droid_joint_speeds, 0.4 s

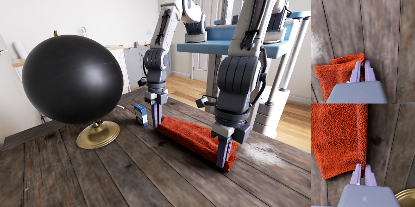R joints -24 70 63 -3 42 -64, 814 46 44, 10 1 -99, 99 0 10, 8. L joints 13 66 73 0 42 76, 798 308 41, -1 0 -100, 100 0 -1, 7. Torso joints 736. Camera 1092 426 381, -53 -71 -46, -77 63 -9

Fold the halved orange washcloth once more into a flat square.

[-0.01, -0.02, 0.01, -0.02, 0.01, 0.04, 0.63, 0.00, -0.01, 0.00, 0.01, 0.02, -0.01, 0.63, 0.000]
